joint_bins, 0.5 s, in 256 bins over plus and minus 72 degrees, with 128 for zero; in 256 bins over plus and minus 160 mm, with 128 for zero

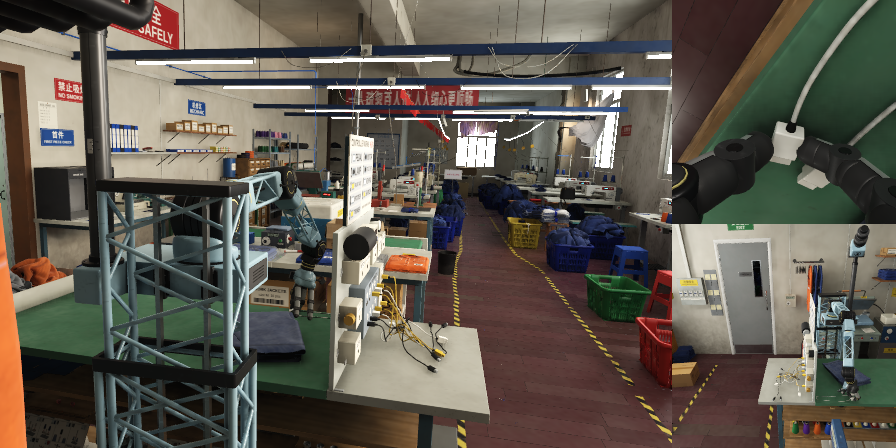R joints 1 80 -8 55 28 56 127, 888 -3 23, -10 26 -96, -85 -52 -5, 16, tips 0 -20 175, 30 120 161, 0 20 176, -30 120 161. Torso joints 709. Base. Camera -1034 -521 702, 97 18 -15, 18 -98 3

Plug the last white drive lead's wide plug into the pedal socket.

128 126 128 130 128 128 128 2 128 129 128 128 120 133 128 128 129 128 118 134 128 128 128 128
